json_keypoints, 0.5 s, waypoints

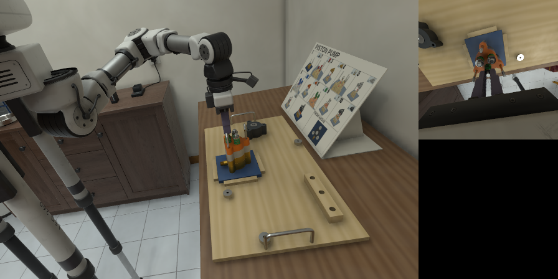R 623 -113 168, -1 0 -100, -37 -93 0, 11. Base. Camera 377 -665 504, 27 81 -52, 90 -41 -17
{"arm": {"points": [623.7, -113.3, 287.7, 628.8, -99.2, 167.6, 617.3, -127.7, 167.7]}, "base": [0.0, 0.0, 0.000]}

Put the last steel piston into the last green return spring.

{"arm": {"points": [623.8, -113.0, 274.4, 631.9, -92.0, 154.3, 614.9, -134.5, 154.5]}}
